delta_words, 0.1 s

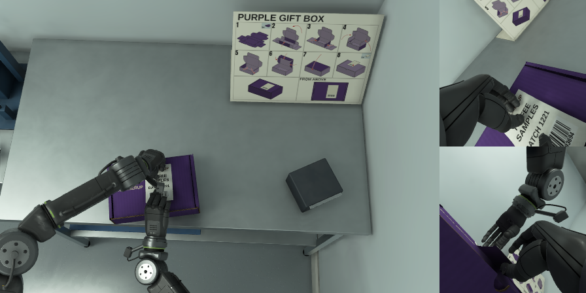R -162 1209 299, 15 48 86, -6 -87 50, 10, tips 13 23 104, 13 56 105, 5 36 62, -8 34 55, -18 33 50. L -167 1220 370, 4 99 -16, -32 -13 -94, 12, tips 13 -27 105, 18 -52 106, 4 -52 105, -10 -53 102, -23 -54 92. Base. Camera 2160, 0 94 34, 100 -1 0

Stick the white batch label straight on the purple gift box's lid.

R right 1 down 1 near 4 tipaway 0 open 1t499499500i500500500m500500500r500500500l500500500 L down 5 away 1 tipaway 0 open 8t500499500i500497501m500487504 B500500500
